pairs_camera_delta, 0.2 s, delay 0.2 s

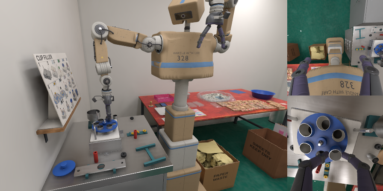R -223 135 897, 0 95 30, -37 -28 89, 30, tips 0 -23 146, 0 24 146. L 350 -259 727, 0 95 30, -97 8 -24, 126, tips 0 75 146, 0 -74 147. Base. Camera 1409, 0 -95 -30

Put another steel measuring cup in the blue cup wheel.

R: position x=+0 y=+12 z=+4 rotation rx=-0.1 ry=+0.0 rz=+0.1 grip=-15 thumb thumb_x=+0 thumb_y=+6 thumb_z=-2 index index_x=+0 index_y=-10 index_z=-3 | L: position x=+0 y=+0 z=+0 | base forward=+0 left=+0 turn_left=+0.0
